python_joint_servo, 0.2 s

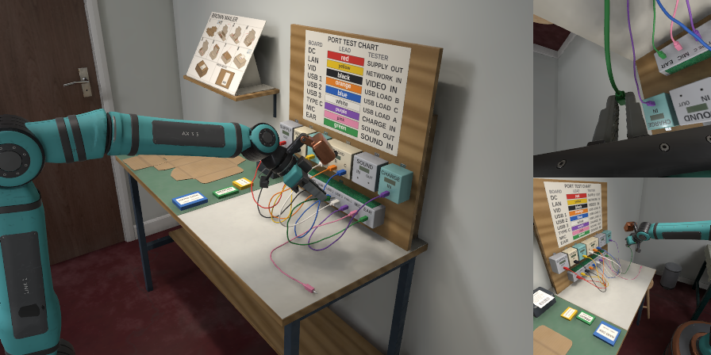R joints 13 1 103 -35 38 48, 765 -246 217, 55 -49 -67, 66 75 -1, 11. Base. Camera -30 -951 781, 58 68 -44, 76 -65 -1
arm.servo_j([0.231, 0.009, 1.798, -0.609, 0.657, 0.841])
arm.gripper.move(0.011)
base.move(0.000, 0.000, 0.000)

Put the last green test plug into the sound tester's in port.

arm.servo_j([0.241, 0.044, 1.737, -0.349, 0.551, 0.461])
arm.gripper.move(0.000)
